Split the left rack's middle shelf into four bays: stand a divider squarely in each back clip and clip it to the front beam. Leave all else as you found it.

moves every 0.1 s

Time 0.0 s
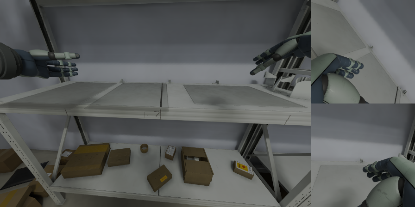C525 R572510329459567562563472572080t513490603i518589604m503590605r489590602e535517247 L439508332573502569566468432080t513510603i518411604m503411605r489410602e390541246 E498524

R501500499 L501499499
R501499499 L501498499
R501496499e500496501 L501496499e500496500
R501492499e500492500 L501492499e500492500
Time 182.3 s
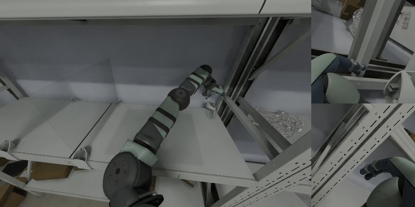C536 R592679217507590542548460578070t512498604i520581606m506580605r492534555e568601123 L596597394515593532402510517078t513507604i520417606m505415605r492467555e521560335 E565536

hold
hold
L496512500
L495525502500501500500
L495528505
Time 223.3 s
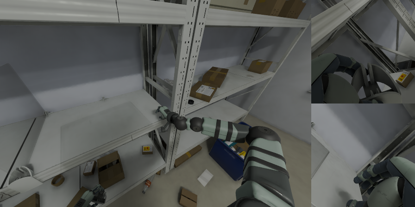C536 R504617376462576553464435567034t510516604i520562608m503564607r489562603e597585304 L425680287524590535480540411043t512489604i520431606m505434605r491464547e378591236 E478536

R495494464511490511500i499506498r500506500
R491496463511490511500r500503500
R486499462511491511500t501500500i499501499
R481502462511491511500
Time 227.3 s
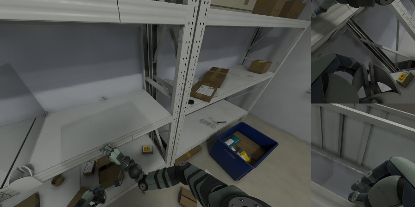C536 R431632324409500541500400500001t513530605i518543606m503544606r489545602e535638299 L426680287524590535480540411044t512489604i520431606m506434605r491464547e379591237 E478536

Rt502521491i499487494m501493496r500493500
Rt504531483i498481490m501490494r501495497
R502498500t504533481i496480489m501489494r502493496
R505491499498501498500t504534481r502493496 Lt504464489
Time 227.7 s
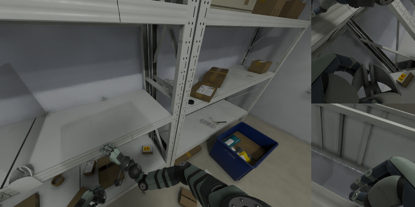C536 R431632324409500541500400500000t513532604i519542605m503542605r489543603e535638299 L426680287524590535480540411044t512489604i520431606m506434605r491464547e379591236 E478536

R510481499496503496500i497480489r501494497e518493512
R516469500493505494500
R522461500491506492500i498481490
R524458501491505491500
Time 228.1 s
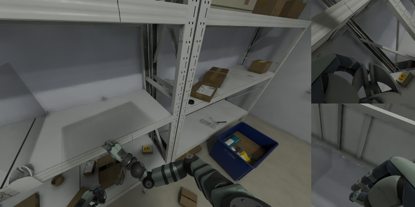C536 R437621324412513546491401510000t512531604i517541605m502542605r489542602e546632306 L426680287524590535480540411044t513489604i520431606m506434605r491464547e379591236 E478536

R524460502492504491500
R525460504493504490500
R526461506494504490500e527471515
R526461508494503489500e529466514
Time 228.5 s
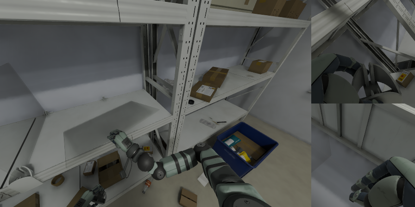C536 R447605326418531549477405521000t512531604i517541605m502542605r490542602e557620313 L426680287524590535480540411044t513489604i520431606m506434605r491464547e379591236 E478536

R525462510495502488500e532456515
R524463512496501488500e534446513
R523464513497501488500
R522466513498501488500
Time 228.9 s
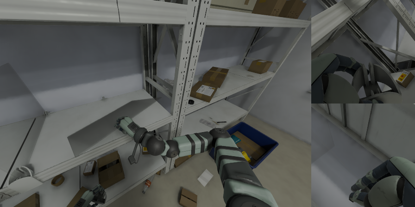C536 R456590331426548547460412527000t512531605i517541605m502541605r490541602e572598318 L426680287524590535480540411044t513489604i520431606m506434605r491464547e379591236 E478536

R521469514498501488500 Lt505464489m499517495
R521468517499500487500
R521467519500499485500
R520466522501499483500
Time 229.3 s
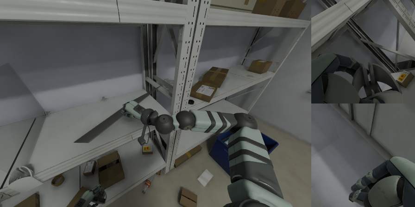C536 R465578338437562546444422527000t513531605i517541605m502541605r490541602e581575315 L426680287524590535480540411044t515489604i520431606m506434605r491464547e379591236 E478536

R519466523502498482500
R517468523504497482500t505535480m502491495r501496498e496474496
R515470521506496483500
R512472520507495484500 Lt501464489
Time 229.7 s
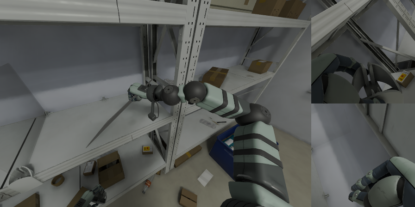C536 R472565348452574547424438521000t513531605i517541605m504541605r490541602e581563313 L426680287524590535480540411044t515489604i520431606m506434605r491464547e379591236 E478536

R510474519508494484500
R508477517509494485500
R507480516511493486500
R507482515512492487500
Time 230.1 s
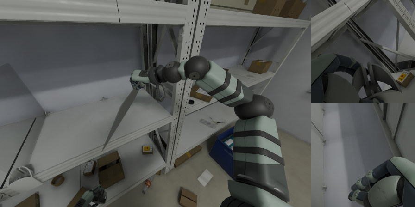C536 R476556357465577552411456505000t514531604i517541605m505541605r490541602e576553312 L426680287524590535480540411043t514489604i520431606m505434605r491464547e379591236 E478536

R506484513512492488500
R506486512513492489500
R506488510513491490500
R506490509513490491500
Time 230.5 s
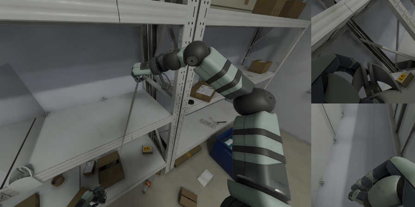C536 R479550363470573562405472486000t514531604i517542605m505541605r490541602e571547310 L426680287524590535480540411043t514489604i520431606m505434605r491464547e379591236 E478536

R506492508514489492500
R507493507515489493500
R508494506514489494500
R509495505514489495500
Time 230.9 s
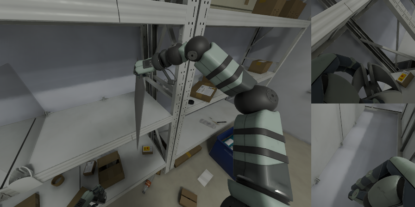C536 R481548367466563570407488466000t515532604i517542605m505542605r490541602e571545309 L426680287524590535480540411043t514489604i520431606m505434605r491464547e379591236 E478536

R511496505514488497500e504506502
R511492504513489498500t501534481m499491495 Lt501464489
R509483502512492500500
R505476500510495501500
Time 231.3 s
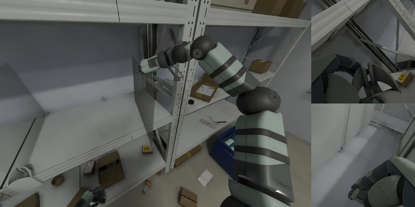C536 R484544370457551575413499451000t516532604i517542606m503541605r490541602e572546308 L426680286524591535480540410044t514489604i520431606m505434605r491464547e378591236 E478536

R503474498507498502500
R500478496
R500488497503500502500
Rt498533481i498479489m502491495
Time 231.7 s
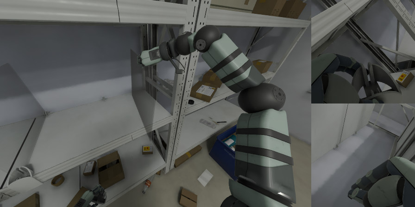C536 R485537370455546577414500449000t517532604i517543606m502541605r490540602e571543307 L426680287524590535480540411044t513489604i520431606m506434605r491464547e379591236 E478536

hold
R502498498501500501500
R501498497
hold
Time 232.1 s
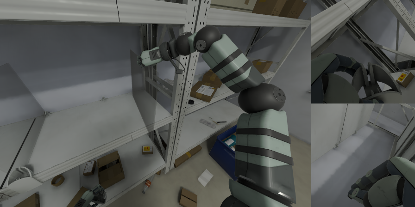C536 R485537370455546576414500449000t516532604i518543606m504542606r490541602e571543307 L426680287524590535480540411044t513489604i520431606m506434605r491464547e378591236 E478536

B502503504
Rt496533481 B510512517
B520523534
B527532546
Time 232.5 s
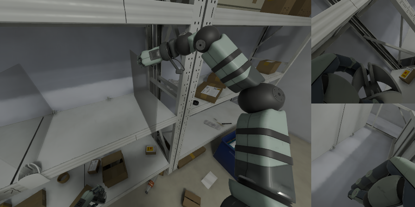C536 R484536371455546576414499449000t516532604i518542605m504542606r490541602e567543309 L424679287523591536480540411044t513489604i520431606m505434605r491464547e375591237 E478536

B528534548
Ri498481490 B523528539
B513516522
hold
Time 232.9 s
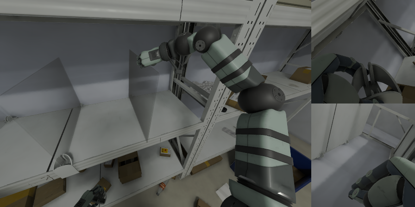C536 R485538370456547576414501449000t516533604i518544606m504541606r490539601e577543305 L429681285525590535481540410044t513489604i520431606m506434605r491464547e384591234 E478536

Rt496532481i497477488r500499499
hold
hold
Rt494532481i497479489r500497499
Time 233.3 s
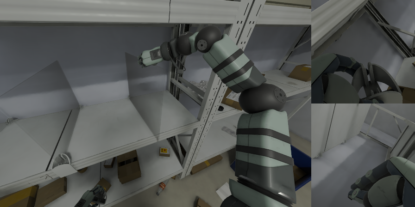C536 R485536370454546576414499449000t515531605i518541605m504542606r490542602e568543308 L424679287523591536480540411044t513489604i520431606m506434605r491464547e375591237 E478536

Rt496534480i497483492r501494497
Ri498486493r502491495
hold
Rt499534481i498483491r501494497
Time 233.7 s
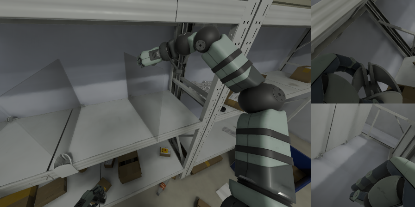C536 R485537370455546576414500449000t513532604i517543606m504542606r490540601e572543307 L426680286524590535480540411044t513489604i520431606m506434605r491464547e379591235 E478536

R504498497501500500500t498532482i498479489r500497498
R498501501501501500500
R493501502502503500500
R489501502505504500500i498481490
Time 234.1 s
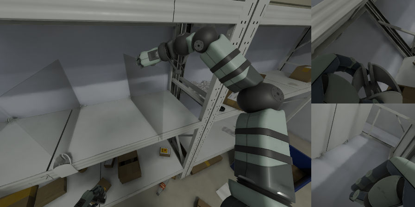C536 R483538371457547577413501451000t512531604i518541605m504542606r490543601e570543307 L426680287524591535480540411044t513489604i520431606m506434605r491464547e378591236 E478536

R486500502506505499500i498483492r501494497
R484501503506506499500
R483502504507507500500
R485502504506505500500t499533481i498481490
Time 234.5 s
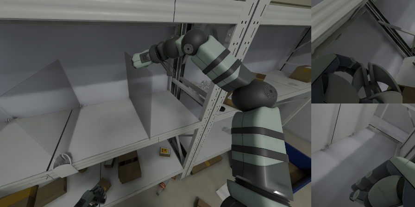C536 R477539374465542584409506459000t512532604i518543606m504542606r490541600e566542308 L426680287524590535480540411044t513489604i520431606m506434605r491464547e379591236 E478536

R490502504505504500500
R496501502
R500501498502501500500
R502500497
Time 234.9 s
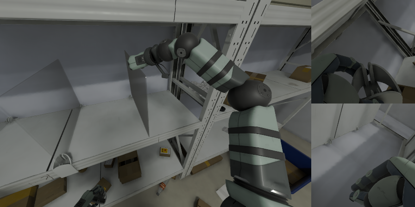C536 R474541375469540586408508463000t512532604i518542605m504542606r490541600e564541309 L426680286524590535480540411044t513489604i520431606m506434605r491464547e379591236 E478536

R502500497
hold
R501499498
R501499498
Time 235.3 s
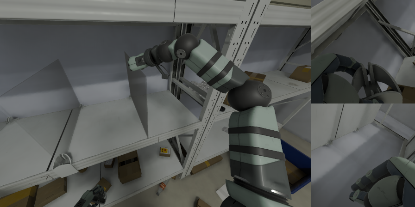C536 R474542375469540586408508463000t513532604i518543606m504542606r490541600e564542309 L426680287524590535480540411044t513489604i520431606m506434605r491464547e379591236 E478536

hold
hold
hold
R501495497
